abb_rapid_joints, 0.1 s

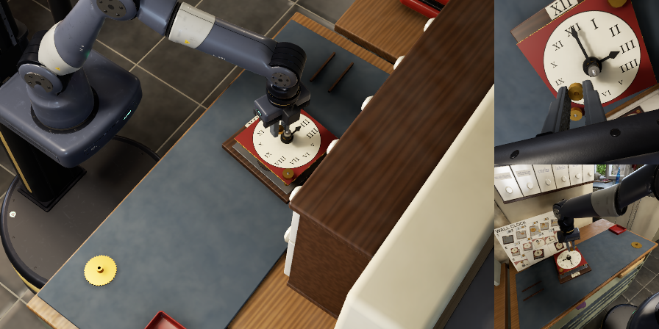R joints -20 40 64 0 75 -139, 558 184 141, 0 0 -100, 36 93 0, 18. Torso joints 504. Base. Camera 991 -561 1478, -28 41 -87, 81 59 1
MoveAbsJ [-20.2,40.0,64.3,0.1,75.4,-138.6], vmax, fine, tool0;
g_MoveTo 17.8;
Set_torso [503.6];
Set_base [0.0,0.0,0.0];

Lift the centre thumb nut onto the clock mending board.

MoveAbsJ [-15.8,36.9,70.3,0.0,72.6,-142.5], vmax, fine, tool0;
g_MoveTo 11.9;
Set_base [0.0,-0.1,0.0];
